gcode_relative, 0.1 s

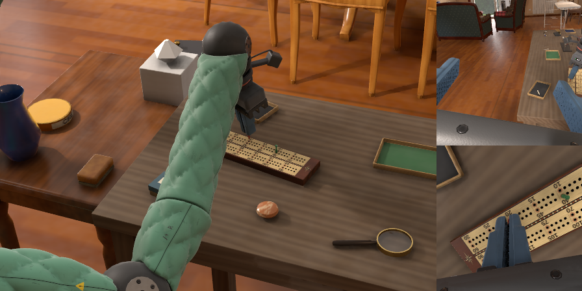R 916 -35 52, 21 8 -97, 20 -98 -4, 3. L 763 403 311, 80 -60 -7, -59 -75 -30, 110. Camera 386 -1097 875, 32 74 -59, 90 -44 -6

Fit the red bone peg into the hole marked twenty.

T1 G91 G1 X0.5 Y0.1 Z-0.7 A-1.3 B1.1 C0.0 S0.1
T2 G91 G1 X0.0 Y-0.1 Z0.0
